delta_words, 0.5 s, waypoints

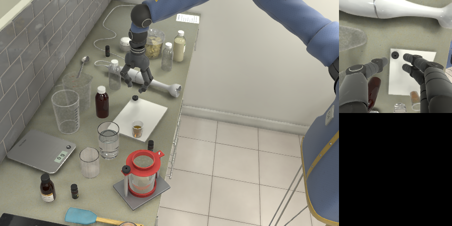R -65 1020 1335, -1 100 0, 93 0 -37, 38, tips 0 -31 176, 15 29 178, -15 30 178. Base. Camera 2022, 6 66 75, 100 -8 0

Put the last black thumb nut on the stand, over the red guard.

R left 3 down 59 close 1t500500500i500500500m500500500 B500500500
